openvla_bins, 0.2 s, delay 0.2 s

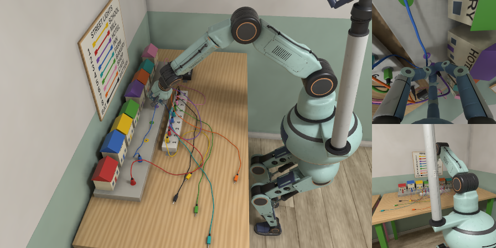R -139 -120 1493, -31 31 90, -52 -85 11, 1, tips 0 -4 142, 11 3 145, -10 2 145. Base. Camera 1790, -2 -72 -69

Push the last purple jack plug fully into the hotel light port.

128 131 132 128 128 128 51 128 134 123 132 125 131 125 125 131 128 128 128
